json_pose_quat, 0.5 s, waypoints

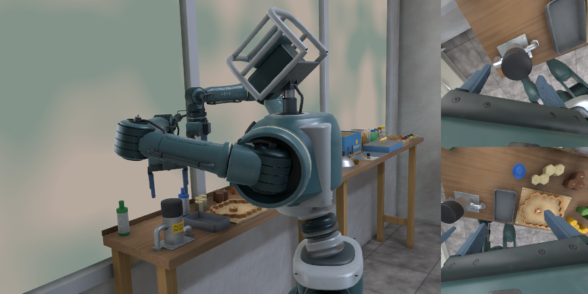R 387 -263 1117, 0 0 -100, 0 -100 0, 110. L 409 -40 1045, -1 -1 -100, -87 -50 2, 89. Base. Camera -115 1104 1379, 29 -94 -16, -96 -29 -5
{"right": {"position": [0.387, -0.263, 1.117], "rotation": [0.001, -1.000, 0.000, -0.001], "gripper": 0.110}, "left": {"position": [0.409, -0.040, 1.045], "rotation": [0.007, 0.865, -0.501, -0.003], "gripper": 0.089}, "base": [0.000, 0.000, 0.000]}

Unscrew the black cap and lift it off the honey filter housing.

{"right": {"position": [0.387, -0.263, 1.118]}, "left": {"position": [0.409, -0.045, 0.992], "rotation": [0.006, 0.853, -0.523, 0.002]}}
